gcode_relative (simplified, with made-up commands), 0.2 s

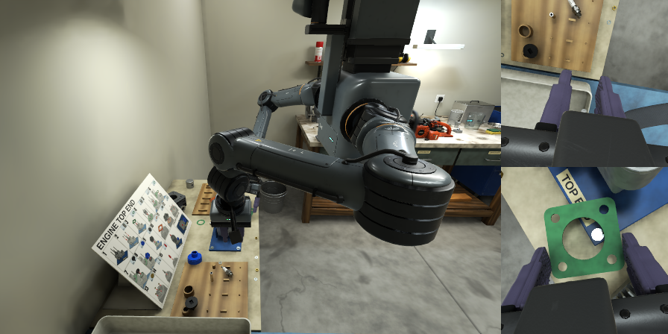R 375 -141 45, 19 47 -86, 93 -38 0, 81. L 399 326 303, 0 -26 -97, -100 1 0, 30. Base. Camera 354 830 772, 0 -89 -46, -100 0 0

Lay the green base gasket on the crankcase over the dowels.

T1 G91 G1 X-22.6 Y-36.9 Z14.8 A0.1 B0.4 C2.7 S77.1
